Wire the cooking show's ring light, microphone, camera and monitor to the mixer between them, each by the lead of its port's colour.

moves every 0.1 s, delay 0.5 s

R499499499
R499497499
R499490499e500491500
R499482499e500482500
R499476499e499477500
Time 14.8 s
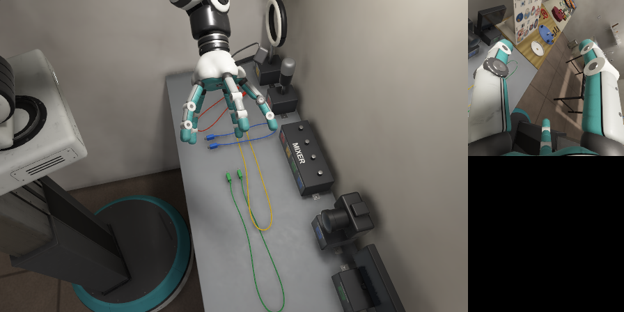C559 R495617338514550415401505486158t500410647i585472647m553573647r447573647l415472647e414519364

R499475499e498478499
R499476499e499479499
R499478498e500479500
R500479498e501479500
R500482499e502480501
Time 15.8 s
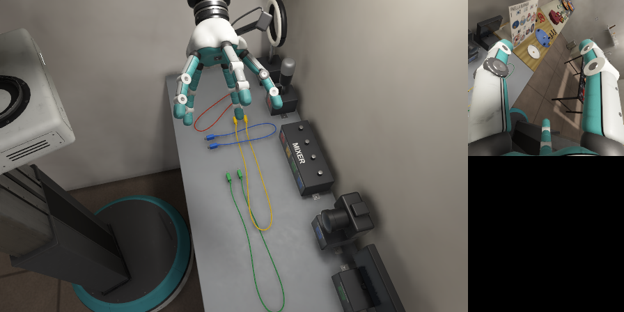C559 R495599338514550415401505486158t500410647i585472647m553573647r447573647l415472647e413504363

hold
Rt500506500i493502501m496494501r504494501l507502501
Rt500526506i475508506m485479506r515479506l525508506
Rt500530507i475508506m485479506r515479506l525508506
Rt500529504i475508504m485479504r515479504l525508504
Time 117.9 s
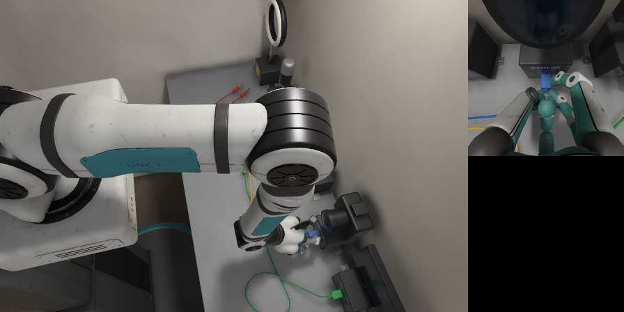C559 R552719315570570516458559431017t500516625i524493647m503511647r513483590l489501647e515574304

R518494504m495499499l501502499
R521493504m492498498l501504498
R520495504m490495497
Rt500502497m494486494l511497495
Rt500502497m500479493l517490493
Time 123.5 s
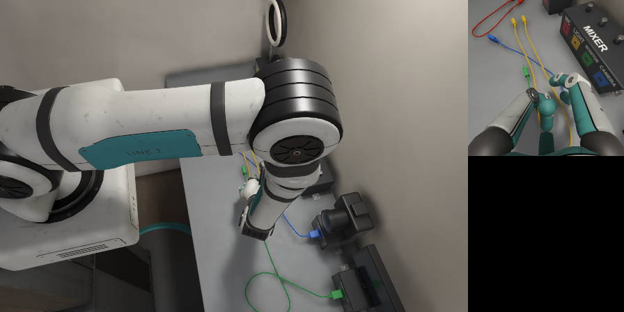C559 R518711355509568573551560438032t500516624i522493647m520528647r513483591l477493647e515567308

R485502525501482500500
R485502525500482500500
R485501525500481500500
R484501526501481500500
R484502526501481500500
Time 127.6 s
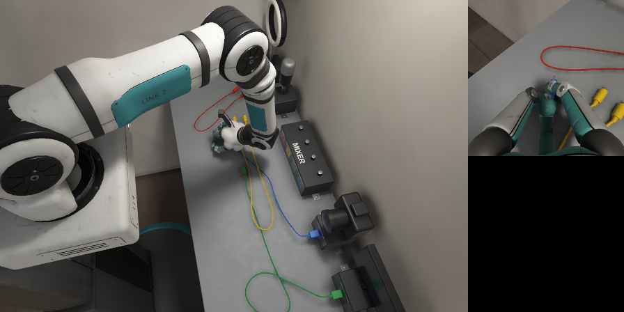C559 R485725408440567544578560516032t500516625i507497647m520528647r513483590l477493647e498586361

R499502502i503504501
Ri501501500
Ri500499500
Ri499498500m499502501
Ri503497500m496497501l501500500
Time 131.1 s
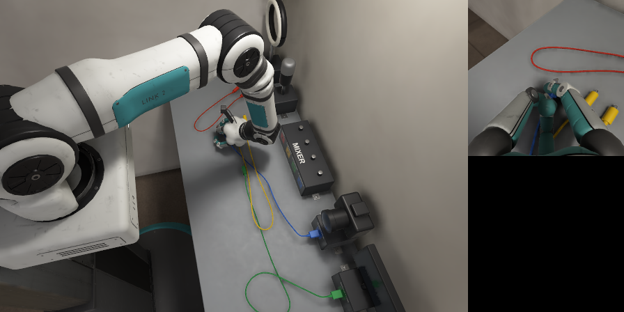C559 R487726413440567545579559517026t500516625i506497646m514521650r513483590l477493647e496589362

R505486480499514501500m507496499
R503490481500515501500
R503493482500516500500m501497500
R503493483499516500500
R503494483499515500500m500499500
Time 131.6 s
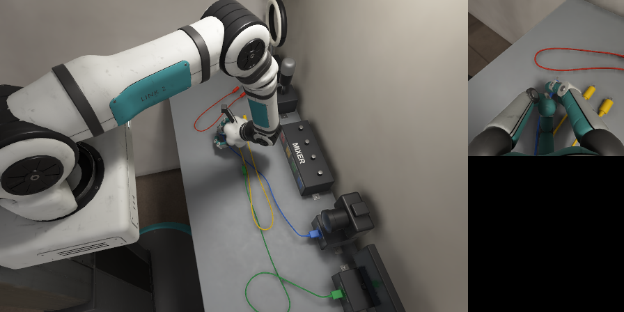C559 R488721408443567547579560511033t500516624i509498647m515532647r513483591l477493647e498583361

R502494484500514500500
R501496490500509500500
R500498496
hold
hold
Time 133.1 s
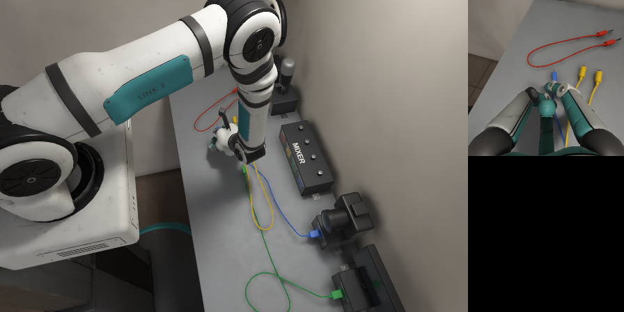C559 R486718405463567565577561482032t500516625i508498647m520528647r513483590l477493647e501574356

R504500502
R506497503
R506496503
R506496503
R506497503
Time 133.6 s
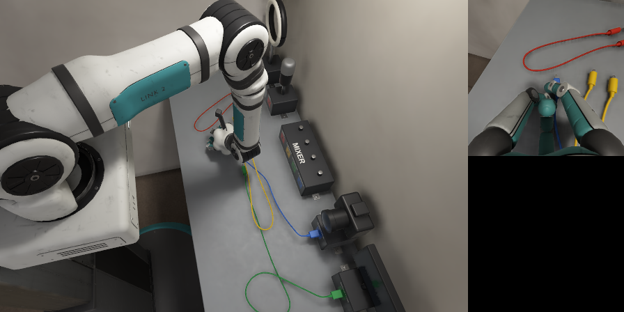C559 R484726410462566565578561483032t500516624i508498647m520528647r513483591l477493647e498583361

R507498504
R507499504
R505501505
R503502506
R502502505
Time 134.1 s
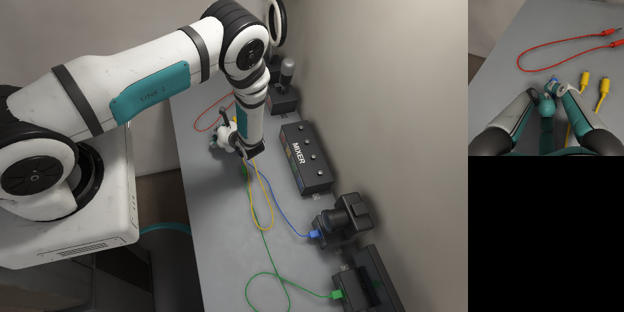C559 R487725412462566564578561483032t500516624i508498647m520528647r513483591l477493647e498583361

R501502504
hold
hold
Rm500502500
Rm500503500
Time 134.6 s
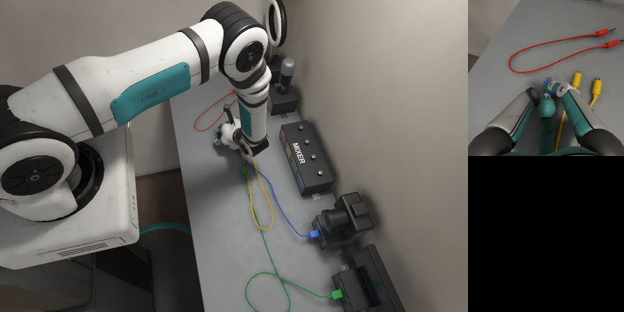C559 R491726415462566564578561483032t500516624i508498647m520528647r513483591l477493647e497584361

Ri504498499m496497500l502500500
Rm493492501
Ri504499500
Rm495494501
hold
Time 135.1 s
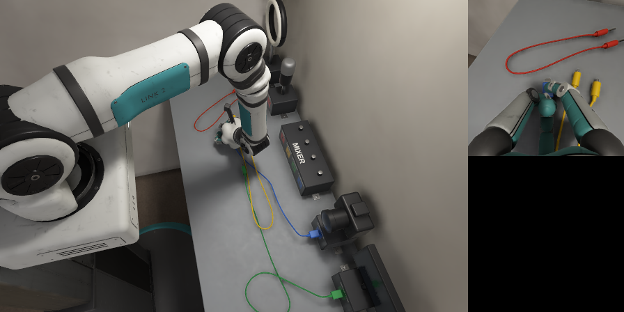C559 R491727416462566565578561483032t500516624i508498647m520527646r513483591l477493647e497585362

hold
hold
hold
hold
hold
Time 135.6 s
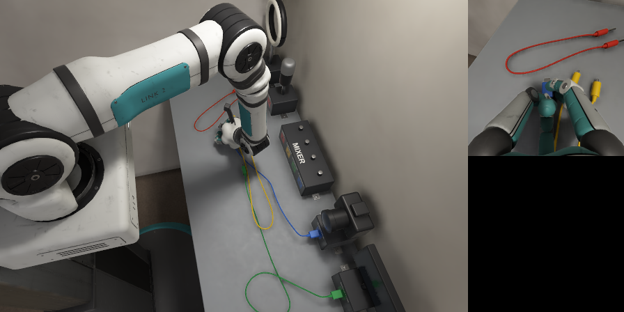C559 R491727416462566565578561483026t500516625i511497646m514520648r513483590l479493647e497585362

R501499501500499500500
R501500502500498500500
hold
R500499499
Rm499500500
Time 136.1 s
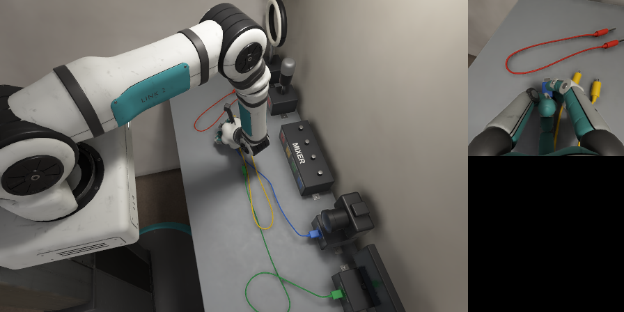C559 R491727416462566565578561483025t500516624i512497647m513519648r513483591l479493647e497585362

Rm498499500
hold
hold
Ri506498500m495492498l506502500
Rm490485492l516506494
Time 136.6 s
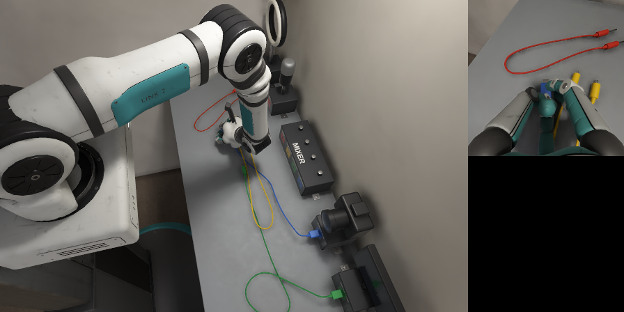C559 R491727417461566564578561484024t500516625i512497647m513519648r513483590l479493647e497586362

Ri505498500m488482487l521507487
Rm488482486l520507487
Rm486484486l519509487
Rl516511490
Rl515512490
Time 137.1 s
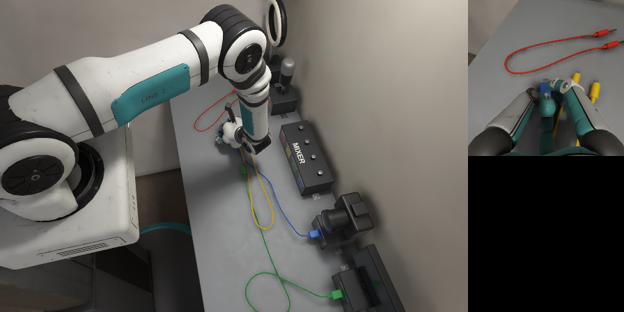C559 R492727417461566564578561484021t500516624i514496646m510515647r513483591l481493647e497586362

hold
hold
R500489498500504500500
R500478495500509500500
R500470491500514500500
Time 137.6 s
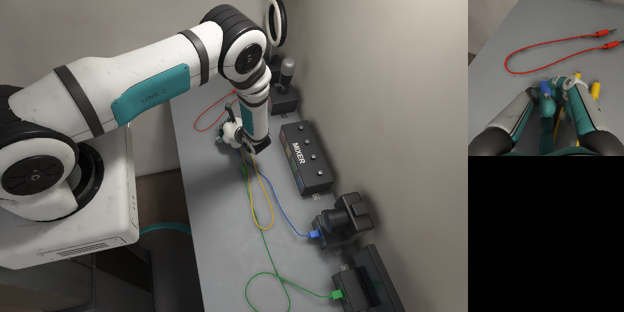C559 R491727417461566564578561484019t500516624i517494647m511510645r513483590l487491645e497586362

R499467485500517500500
R497470475500518500500
R494476466500518500500
R492482459501518501500
R491485455501518501500
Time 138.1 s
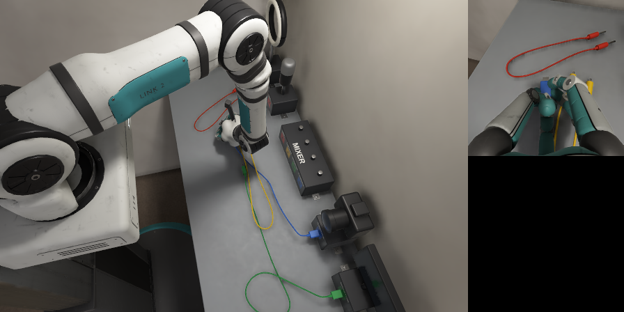C559 R492721416467567567576561477019t500517624i517494647m511510645r513483591l486492645e497581362

R490487453500519500500
R490488454500519500500
R494489456500518500500
R499491458500518500500
R505495462500518500500
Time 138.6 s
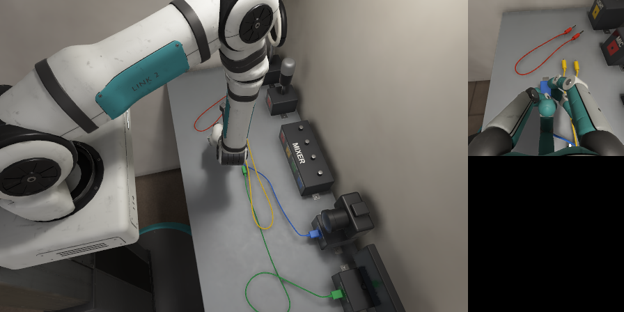C559 R490708399491566574564561453019t500516624i517494647m511510645r513483591l486492645e499565356

R510499467500518500500
R516502471501519501500
R520503474501519500500
R523505475500518500500
R524506476500518500500
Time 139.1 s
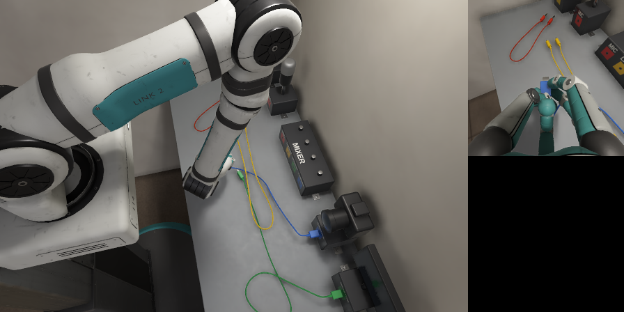C559 R488702376517566573544561434019t500517624i517494647m511510645r513483591l486492645e506564344

R526506478500519500500
R526507480500519500500
R527508484500518500500
R529509489500518500500
R531510495500519500500
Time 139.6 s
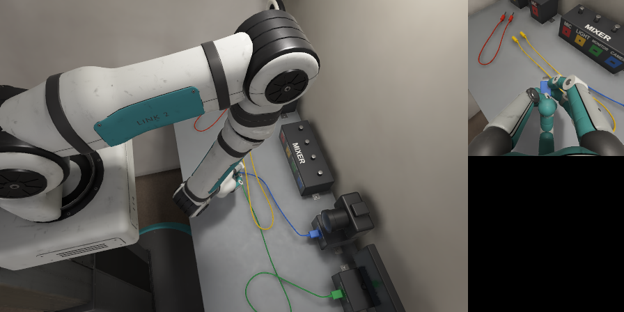C559 R499704361540566564519562424019t500516624i517494647m511510645r513483591l486492645e511569332

R533512499500519500500
R534514503500519500500
R536515507500519499500
R538514509500517499500
R538513509500515500500
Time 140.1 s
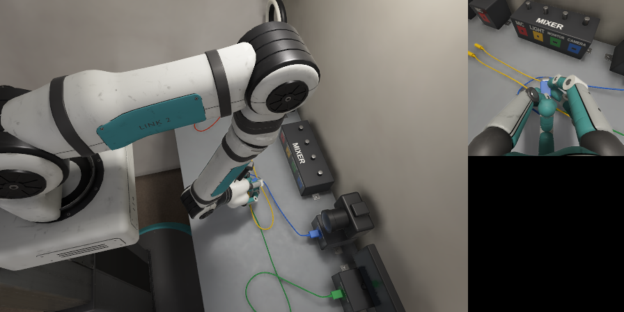C559 R515709352559566547491563423019t500516624i517494647m511510645r513483591l486492645e512572331

R531510507500511500500
R522506505500506500500
R511502502500503500500
hold
hold
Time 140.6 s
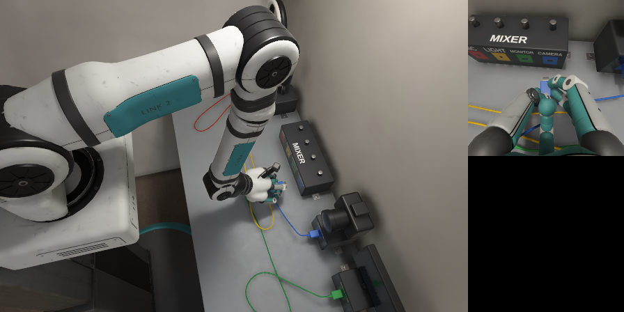C559 R536717354571565526467563430019t500517624i517494647m511510645r513483591l486492645e507576345

R501499500503500501500
R503500500506500502500
R504500500505500502500
R504499500
R505498501
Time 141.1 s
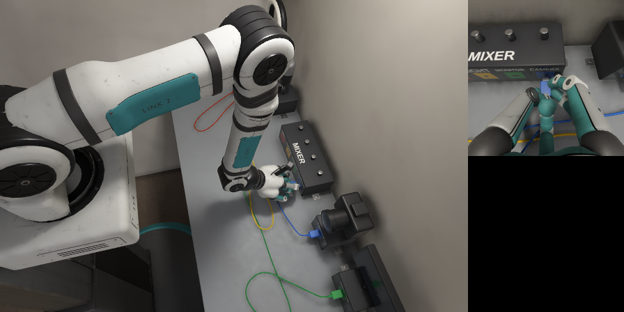C559 R544720356573566519461563433019t500516625i517494647m511510645r513483590l486492645e506577348

R505498501
R505498501
R506498501
R507498501
R507498502
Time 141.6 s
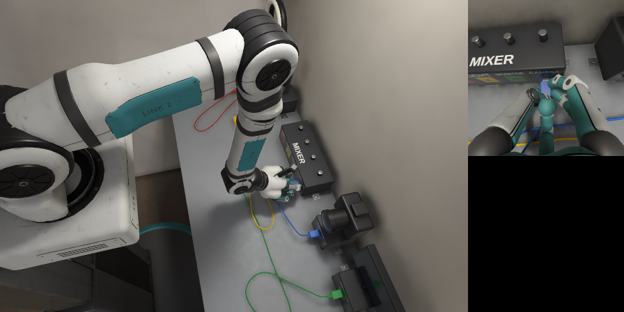C559 R545720357571566523459566437019t500517624i517494647m511510645r513483591l486492645e507577345

R508498502m487483486l517508489
R508498502
R509498502
R509498502
hold
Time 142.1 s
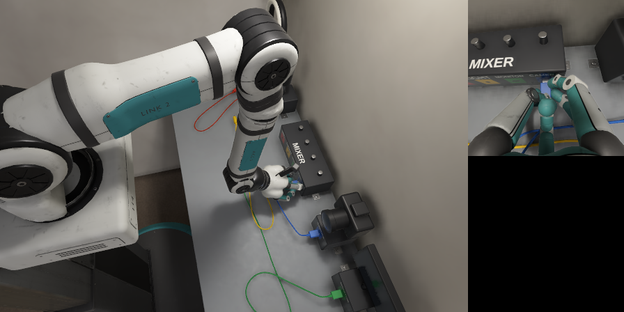C559 R547720357571567523459566437019t500516624i517494647m510512645r513483591l485494645e507577345

hold
hold
Ri508498500m506508499l490497499
hold
Ri510496500m506509499l490497499
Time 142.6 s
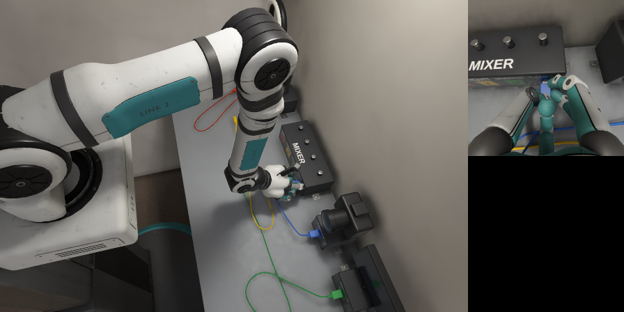C559 R547720357571567523458566437019t500516625i517494647m509512645r513483590l485494645e507576344

Ri515491504m507510500l491497500
Ri517488505m503504501l498499501
Ri521485507m500500501l502500501
Ri520484507
Ri520483507
Ri520483506l502501500
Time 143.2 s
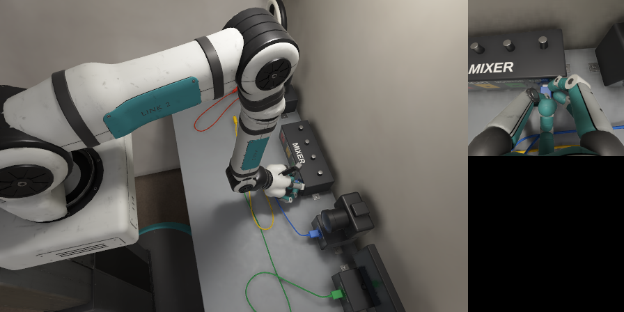C559 R548720357571566523459566437024t500516624i517497643m513518643r513483591l477492644e508576345

Ri520483506
Ri520484506
Ri521485506
Ri521486506
R502498500498499499500i521487506
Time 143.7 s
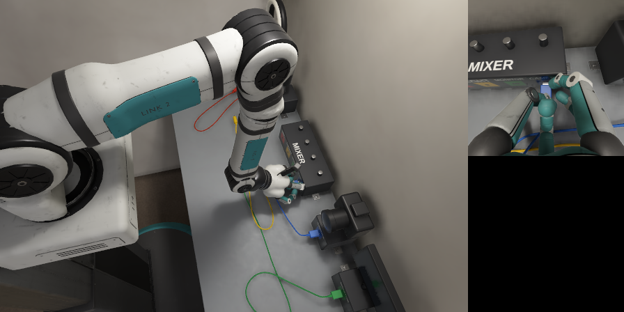C559 R548720357571566523458566437026t500516624i520494643m515521644r513483591l476491645e507577345

R497498499496499499500i521488506
R494499498495499500500i520490506
R492499498495500500500i515494505
R490500497495500500500i509499504
R489500497496500500500i499505502
R492500497497500500500i489509499
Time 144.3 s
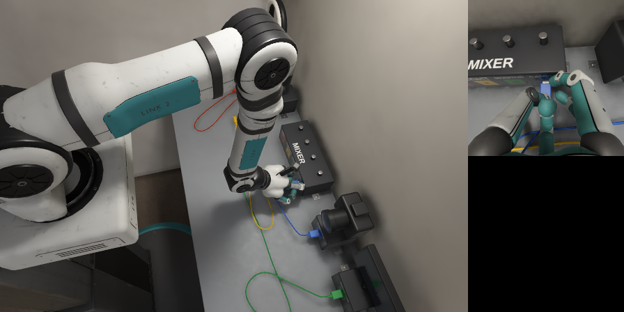C559 R547720357571567522459565436026t500516625i524490645m515521644r513483590l477492644e507577345

Ri488506497m500499501l500500501
Ri491502497m500499502l500500502
hold
hold
R499500499l500501500
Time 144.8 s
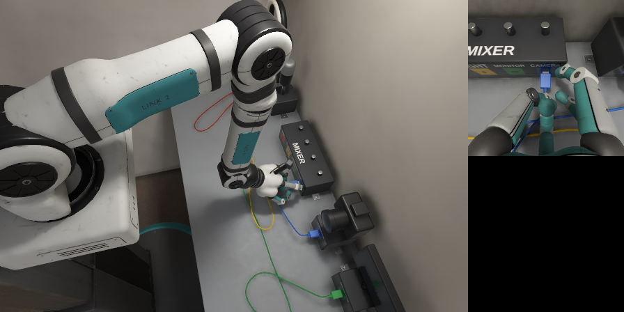C559 R542721356571568516459559431026t500516624i536488650m515521644r513483591l477492644e505576349

hold
R500500499m500500501
hold
hold
hold
Ri498501499m493491500l510503500
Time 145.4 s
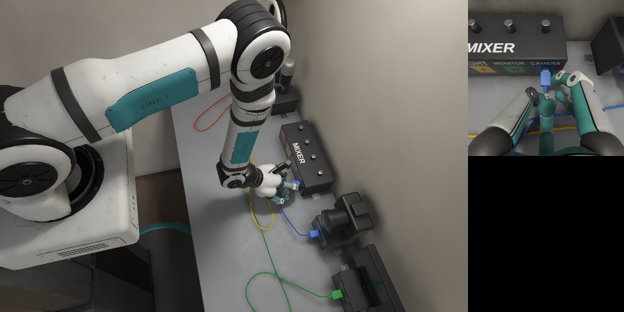C559 R542721356571569515459558430026t500516625i525492647m515520646r513483590l477492646e505576350

hold
Rm493491500l510503500
Ri499500500m493490498l510503499
Rl509503499
hold
Rm497496498l506502498
Rm495494496l508503496
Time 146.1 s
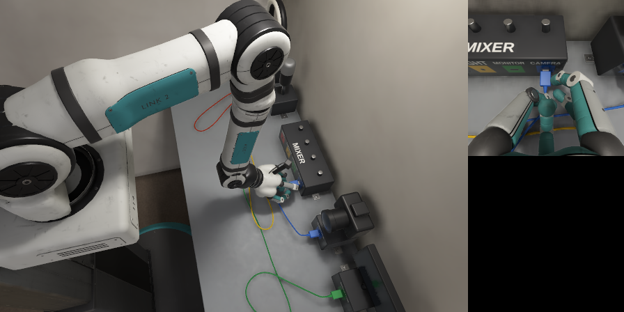C559 R542721356571569515459558430022t500516625i524492647m511515648r513483590l482494647e505577350

Rm493492494l511504494
Rm491490492l513504492
Rm489489491l515505490
Rm487488489l516506489
Rm485487488l517508487
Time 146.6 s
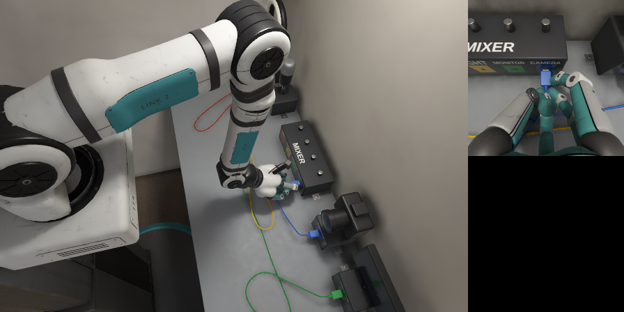C559 R542721356571569515459558430016t500516624i523492647m506508647r513483591l491497647e505577350

R502498500
R504496500
R507494500
R509493501
R512494502t500503497m499495498l506500498
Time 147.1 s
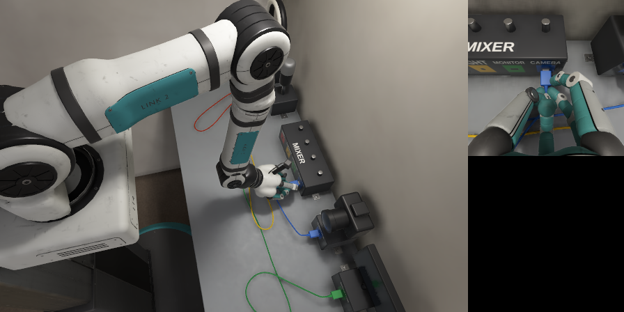C559 R541721356571569515459558430015t500516624i523492647m506506646r513483591l492496647e505577350

R513496502501500499500m500492496l511499496
R512497502m501488495l515497494
Rt500502498m501482492l520493491
Rm498479488l523491488
R509497502m494478486l524492486
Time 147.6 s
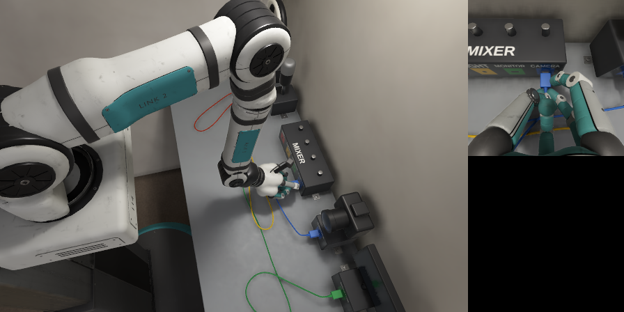C559 R542719356570569515458558430016t500517624i523492647m503509647r513483591l489499647e505575349

hold
hold
R513495503m492500498l503499498
R515494503m487500496l505499497
R516495503m483499494l509498495
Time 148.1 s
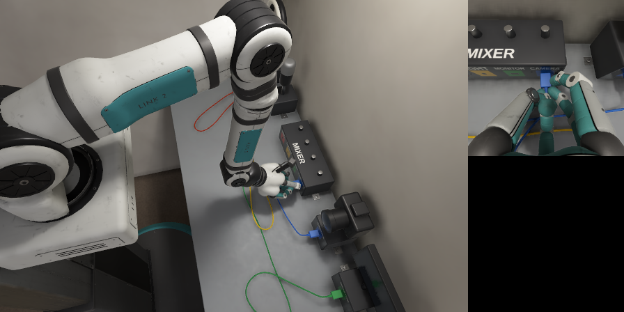C559 R543719356570570515458557430016t500516625i523492647m509506647r513483591l491499647e505574349

R512500503t500503496m484492491l517491492
R506501501m486486489l524491489
R500501499m489482487
R497501498
R494501497
